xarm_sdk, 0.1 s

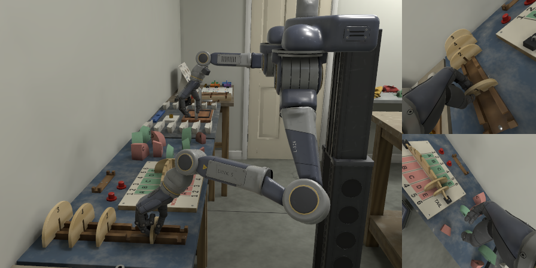R 413 -458 202, -24 -8 -97, 91 33 -26, 27, tips 15 26 125, 23 68 126, 7 68 126, -10 40 66, -21 39 60. L 453 226 20, -1 0 -100, -100 0 1, 5, tips 15 -36 124, 24 -55 126, 6 -56 125, -10 -40 63, -21 -39 57. Base. Camera 238 1115 553, 8 -96 -27, -100 -9 -1
right.set_servo_cartesian([413.5, -457.6, 202.2, -165.1, -0.2, 109.8])
right.set_gripper_position(239)
right.move_thumb(14.8, 25.6, 124.6)
right.move_index(23.1, 67.6, 125.8)
right.move_middle(6.7, 67.8, 125.8)
right.move_ring(-9.8, 40.4, 65.9)
right.move_little(-21.1, 39.2, 59.7)
left.set_servo_cartesian([452.7, 225.7, 19.9, 179.7, 0.3, -89.9])
left.set_gripper_position(41)
left.move_thumb(14.9, -36.1, 124.3)
left.move_index(23.9, -55.3, 126.0)
left.move_middle(6.2, -56.3, 125.3)
left.move_ring(-9.9, -40.4, 63.3)
left.move_little(-21.2, -39.2, 57.0)
base.move(0.0, 0.0, 0.0)

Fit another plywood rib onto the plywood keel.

right.set_servo_cartesian([413.4, -457.6, 202.2, -165.1, -0.2, 109.8])
right.set_gripper_position(237)
right.move_thumb(14.4, 26.4, 124.7)
right.move_index(23.0, 67.7, 125.8)
right.move_ring(-9.8, 40.4, 65.8)
right.move_little(-20.8, 39.3, 59.7)
left.set_servo_cartesian([452.7, 225.7, 30.4, 179.6, 0.1, -90.2])
left.set_gripper_position(0)
left.move_thumb(16.0, -47.0, 120.9)
left.move_index(22.2, -48.5, 123.3)
left.move_middle(5.5, -50.3, 122.2)
left.move_ring(-10.0, -40.4, 61.3)
left.move_little(-20.3, -40.2, 55.1)
base.move(-0.2, 0.0, 0.0)
